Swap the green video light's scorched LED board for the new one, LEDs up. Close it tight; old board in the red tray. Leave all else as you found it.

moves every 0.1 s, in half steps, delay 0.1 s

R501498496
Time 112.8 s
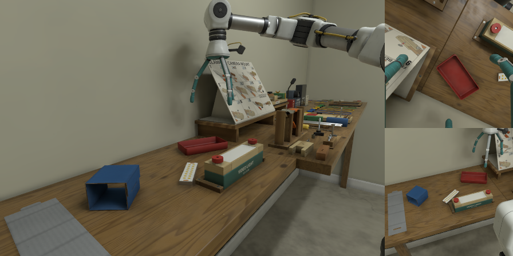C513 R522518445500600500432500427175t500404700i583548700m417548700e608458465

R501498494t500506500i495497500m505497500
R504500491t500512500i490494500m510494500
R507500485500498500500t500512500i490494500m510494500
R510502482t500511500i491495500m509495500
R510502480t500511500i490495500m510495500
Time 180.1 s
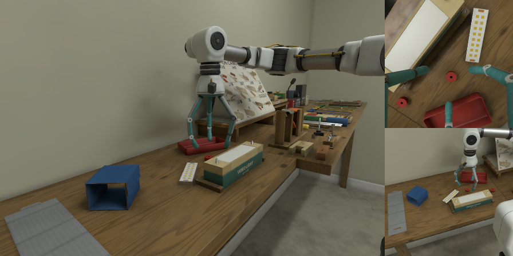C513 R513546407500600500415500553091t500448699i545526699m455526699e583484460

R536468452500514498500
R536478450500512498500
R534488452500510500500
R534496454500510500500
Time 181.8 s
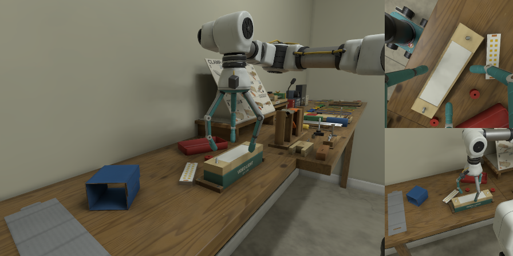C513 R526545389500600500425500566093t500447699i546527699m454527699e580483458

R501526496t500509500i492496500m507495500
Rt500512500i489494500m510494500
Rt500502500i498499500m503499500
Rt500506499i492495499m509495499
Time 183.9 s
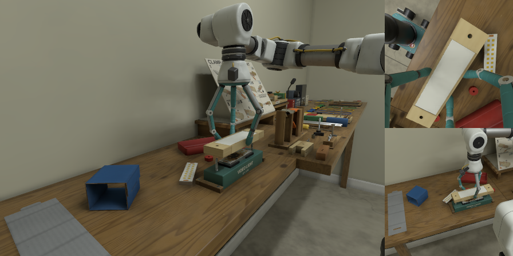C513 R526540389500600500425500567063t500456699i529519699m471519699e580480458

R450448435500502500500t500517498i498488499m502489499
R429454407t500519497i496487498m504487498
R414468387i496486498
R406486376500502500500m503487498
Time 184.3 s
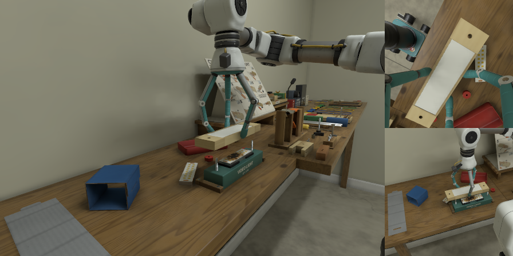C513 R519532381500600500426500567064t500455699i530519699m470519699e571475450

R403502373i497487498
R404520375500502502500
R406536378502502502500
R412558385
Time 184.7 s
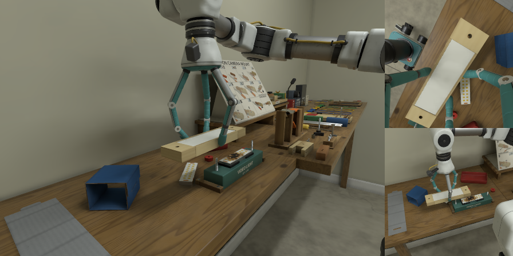C513 R503531360501600500427501568064t500455699i530519699m470519699e553472431

R421578395500502502500
R437596416
R458602443500502502500
R478596469
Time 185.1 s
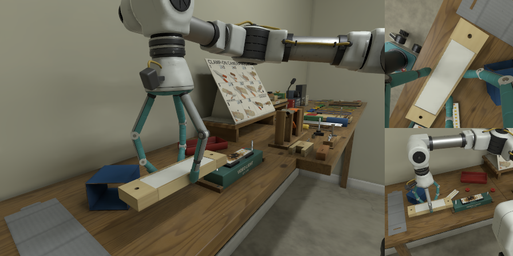C513 R489543342501600500427501569064t500455699i530519699m470519699e542478412

R492578486
R499556496t500509499i499494499m501494499
R502532498t500501500i500500501m500500501
R502516500t500499500i501500500m499500500
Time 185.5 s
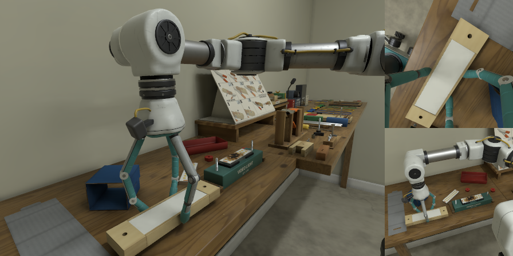C513 R486558338501600501428500569064t500455699i530519699m470519699e540485408

Rt500499500i502501500m498501500
Rt500498500i503500500m497500500
Rt500498500i503501500m497501500
Rt500492500i512505500m488506500
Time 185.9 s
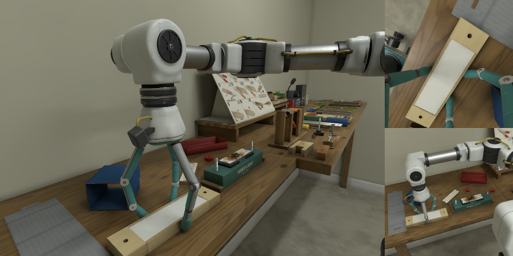C513 R486560338501600500428500569069t500452699i531520699m469520699e540486408

Ri512506500m488506500
Rt500496500
Rt500502500
Rt500504500
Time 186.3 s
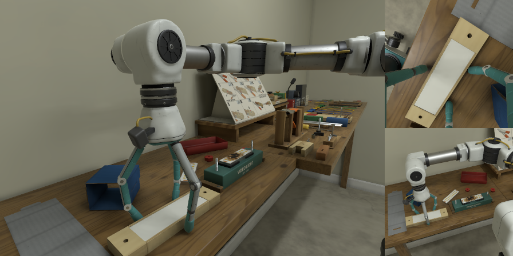C513 R486560338501600500428500569091t500445699i543526699m457526699e540486408

Rt500503500
hold
hold
R502478498
R506458503t500503500i498498500m502498500
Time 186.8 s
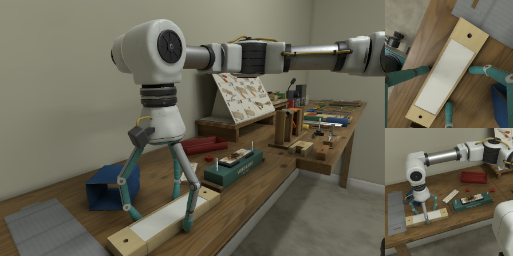C513 R486560339501600500428500569090t500448699i544526699m456526699e540486408

R522436525t500505500i496497500m504497500
R543428553t500505500m504497500
R567434584t500505500i496497500m504497500
R584448604500498500500t500501500i499499500m501499500
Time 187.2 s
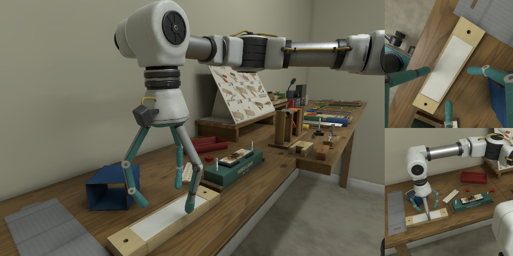C513 R488552342500600501428500569081t500453699i541524699m459524699e542482413

R593464616t500506500i493496500m507496500
R597474619500496500500t500502500i498499500m502499500
R599482621t500505500i495497500m506497500
R597488619t500499500i501501500m499501500
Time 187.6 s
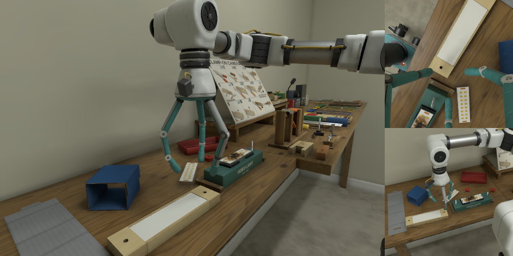C513 R500545358499600500427499568071t500458699i536521699m464521699e554478433

R590492613500498498500
R584494604e605502590
R569496587500498498500
R556498568
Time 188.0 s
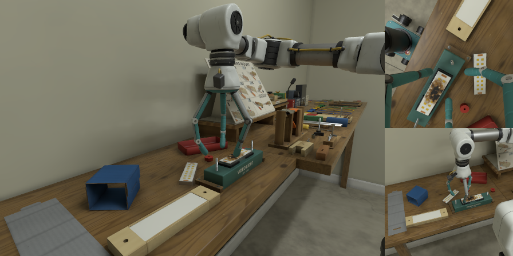C513 R518543381499600500426499567072t500458699i536521699m464521699e572479451

R535498539
hold
hold
hold
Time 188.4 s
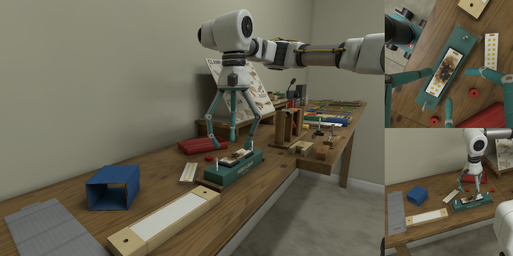C513 R525543390499600499426500567072t500457699i536521699m463521699e581479458

R498498498500500498500
hold
R500510498
R498528498
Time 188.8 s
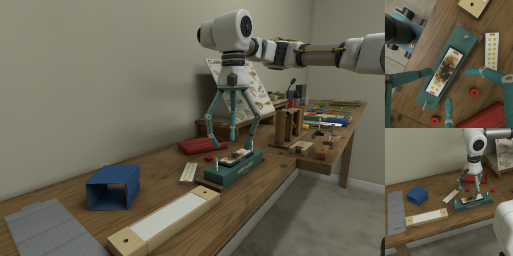C513 R525543390500600500426500567072t500457699i536521699m463521699e581479458

R498542498
R498544498
R500534498t500505500i495497500m505497500
R501518496t500511500i491494500m509495500
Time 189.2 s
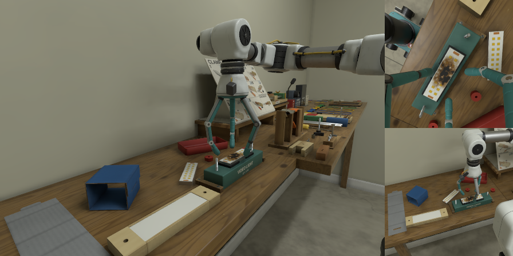C513 R525548390500600500426500567072t500457699i536521699m463521699e581483458

Rt500512500i490494500m510494500
Rt500506500i490494500m510494500
Rt500498500i490495500m510494500
R498500500i490495500m510494500
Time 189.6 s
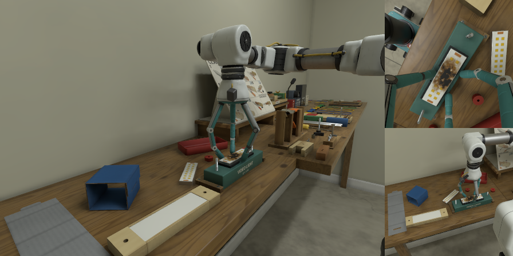C513 R525551390500600500425501567052t500465700i527515699m473516699e581484458

Rt500503500i499500500m501500500
Rt500509498i497498498m503498498
Rt500514498i493495497m508496497
Rt500514497i490494496m510494496
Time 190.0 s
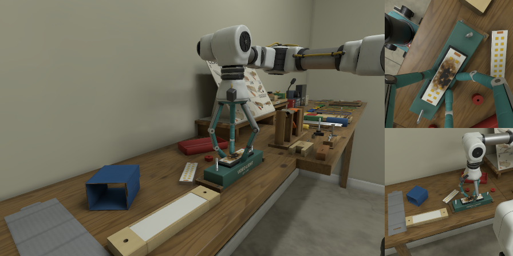C513 R525551390500600500425501567041t500465700i519512699m481512699e581484459

Rt500514497i492494497m509494497
Rt500513497m503496499
Ri496494498m503495499
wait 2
R500496498
R501494496
R501490496
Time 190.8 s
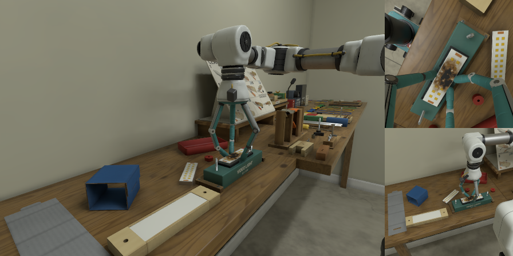C513 R526551390500600500425501567030t500468699i513510697m488510697e581484458

R501482496
R501468496i496493499
R501458496
R499464496i497492498
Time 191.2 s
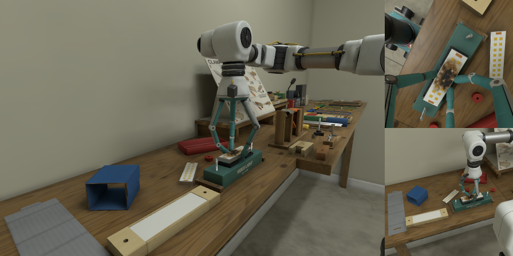C513 R526548390500600500426500567030t500468699i513510697m488511697e581483458

hold
hold
hold
hold
hold
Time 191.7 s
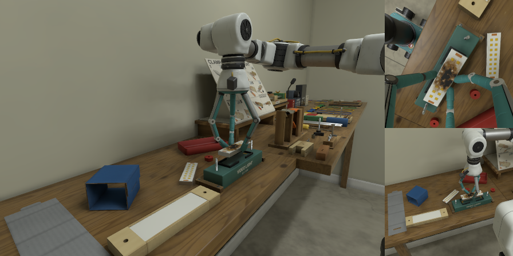C513 R525545390500600500426500567030t500468699i513510697m488511697e581481458

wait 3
R493484513500504500500i497491498m502494499
R485470534500510500500
R472468570500518500500
R462476599500524500500
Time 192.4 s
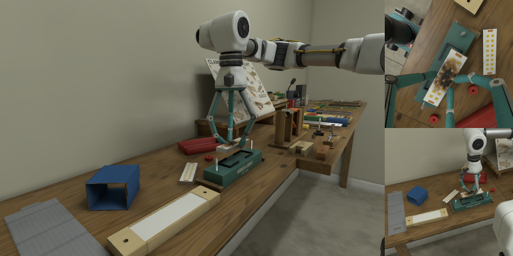C513 R525543392500600500427500568030t500468699i513510697m488511697e582480459

R454492621500528500500
R450502633502532500500e539502520
R449512635502532500500e533504517
R450516633502532500500
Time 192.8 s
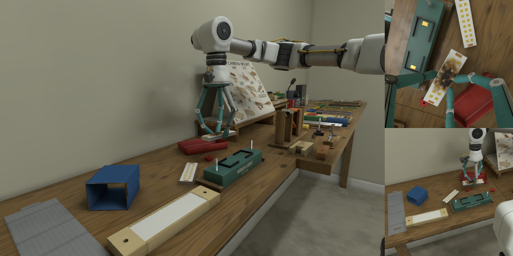C513 R516541413501600499440501580030t500468699i513510697m488511697e588480462

R453524625502530500500
R457528614502528500500
R466530593502522500500
R474528570502518500500
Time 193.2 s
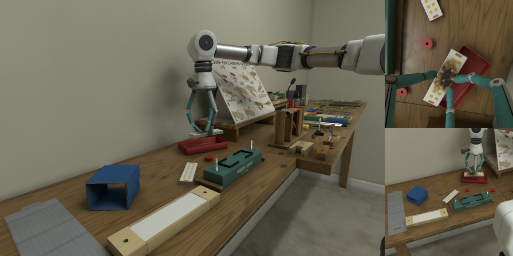C513 R508545435501600499455501589030t500468699i513510697m488511697e591481464

R484520542502512502500
hold
hold
R500496498502500500500
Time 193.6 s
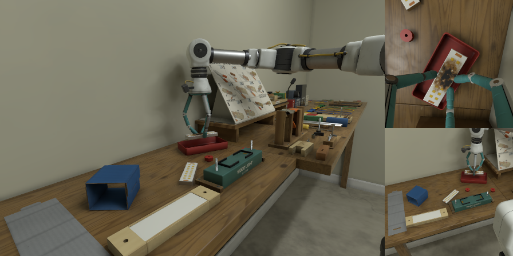C513 R506549442500600499461501592030t500468699i513510697m488511697e592483464

hold
hold
R501520496502502498500i497490498m501494499
R501542496505504497500
R501558494
